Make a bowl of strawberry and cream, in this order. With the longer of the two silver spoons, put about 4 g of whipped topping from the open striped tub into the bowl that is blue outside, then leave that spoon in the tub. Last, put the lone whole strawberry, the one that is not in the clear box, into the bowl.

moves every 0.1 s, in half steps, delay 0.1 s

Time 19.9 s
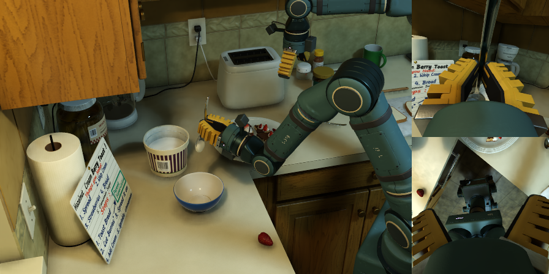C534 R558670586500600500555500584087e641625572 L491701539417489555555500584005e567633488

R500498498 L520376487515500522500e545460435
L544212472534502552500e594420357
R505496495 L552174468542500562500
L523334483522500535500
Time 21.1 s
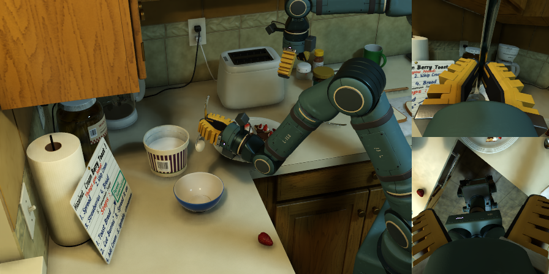C534 R559670586500600500555500584087e641625572 L497668536422465551555500584005e577624471

L500474498504500507500
L467700523476500463500e447532602
R497502503 L452814533461500441500e409566661
L458786528462500445500e412580643
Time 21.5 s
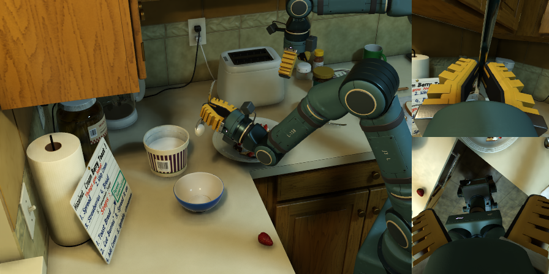C534 R558670586500600500555500584087e641625572 L493688538418479554555500583005e571629482

L491570502489500485500e480518530
L525336482519500530500e559446414
L549196469538500555500e596420349
R505498497 L549192469540500560500e584446356
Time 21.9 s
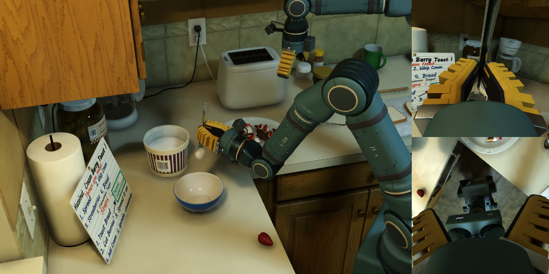C534 R558670586500600500555500584087e641626572 L496674536420470552555500584005e576626474

L515378489516500525500
L478628513483500477500
L457786530464500447500
L452818533460500440500e401584661
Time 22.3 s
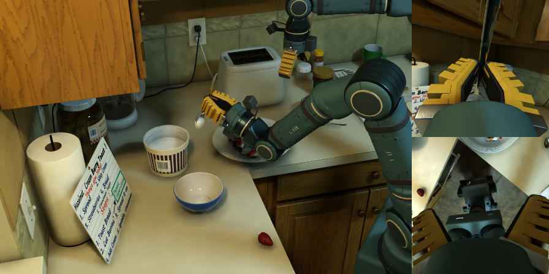C534 R558670586500600500555500584087e641625572 L494681537419474553555500583005e573627478

L476670514478498465500
L513418489509498513500
L542234474531500547500
L552180466540502562500
